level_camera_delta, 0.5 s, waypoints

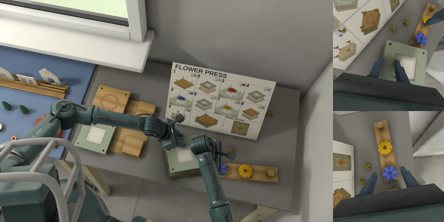R 211 1264 379, 46 88 -4, -9 0 -100, 65. L 58 1282 482, 55 83 5, 18 -6 -98, 34. Base. Camera 1358, 0 90 43, 100 0 0

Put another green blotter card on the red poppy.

R500500500 L500501498500500500497
